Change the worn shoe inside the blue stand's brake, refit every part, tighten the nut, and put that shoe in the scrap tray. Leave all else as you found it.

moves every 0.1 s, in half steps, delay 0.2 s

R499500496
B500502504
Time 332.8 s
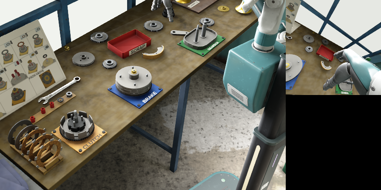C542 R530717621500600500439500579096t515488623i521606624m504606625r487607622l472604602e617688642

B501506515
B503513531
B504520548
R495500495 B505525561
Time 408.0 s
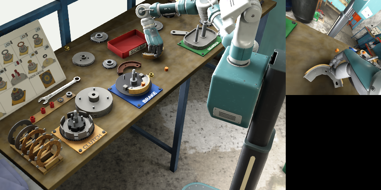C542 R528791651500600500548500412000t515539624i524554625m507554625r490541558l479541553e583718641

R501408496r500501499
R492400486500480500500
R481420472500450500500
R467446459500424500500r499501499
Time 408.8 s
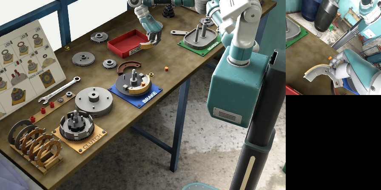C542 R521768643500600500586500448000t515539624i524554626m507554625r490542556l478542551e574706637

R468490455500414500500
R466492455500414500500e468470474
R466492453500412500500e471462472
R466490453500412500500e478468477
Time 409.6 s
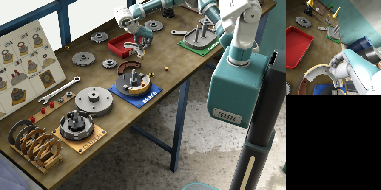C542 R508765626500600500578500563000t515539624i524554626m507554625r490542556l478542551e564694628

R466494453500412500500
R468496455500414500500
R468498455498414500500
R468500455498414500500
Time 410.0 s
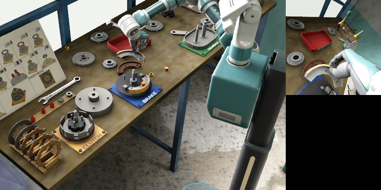C542 R501765617501600500527499596000t515539624i524554626m507554625r490542556l478542551e564691627

R466504455500412502500
R468510457500416502500
R471518460500422500500
R478528467500438500500
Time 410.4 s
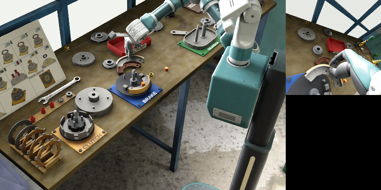C542 R494765608500600500467500595000t515539624i524554626m507554625r490542556l478542551e568691629

R486536477500460500500
R494532489498480500500
R499516494
R500502498
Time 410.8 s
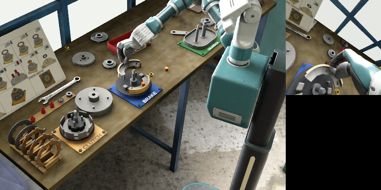C542 R490771603501600501434500575000t515539624i524554626m507554625r490542556l478542551e569695631

hold
hold
R502512498501502506500
R504526499502504511500
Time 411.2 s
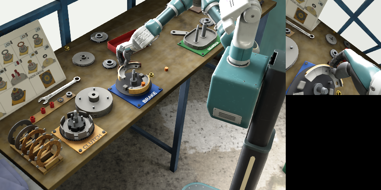C542 R489773603501600500433500575000t515539624i524554626m507554625r490542556l478542551e569695631

R504532499500504510500
R502522498501504506500
R502512498
hold
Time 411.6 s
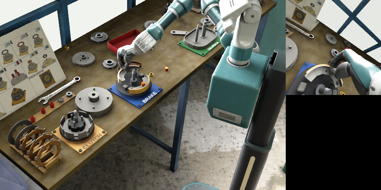C542 R490778603495600501435496576000t515539624i524554626m507554625r490542556l478542551e569699632

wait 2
R500500498
R501504496
R501508496500500498500
R501510496
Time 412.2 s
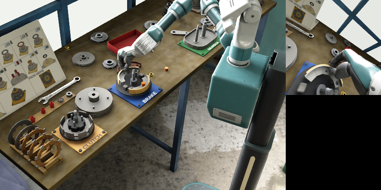C542 R490779603494600501436496576000t515539624i524554626m507554625r490542556l478542551e568700632

R500510498t510547466m497473482r500501500
R500510498
R501510496
R501510496
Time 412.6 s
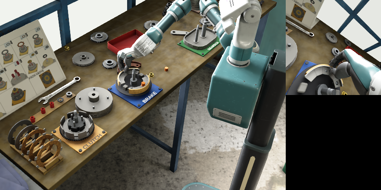C542 R490781603495600501436496576000t515539624i524554626m507554625r490543556l478542551e567701632

R503508496
hold
hold
hold
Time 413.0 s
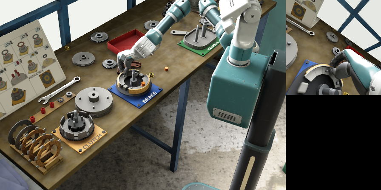C542 R490783603495600501436496576000t515539624i524554626m506554625r490543556l478542551e567702632

R500500498t504527487i496485493m499485492
R500498498t500500501i500499500m500499500
Rt500499500i500501500m502501500
Rt500499500i500502500m504502500
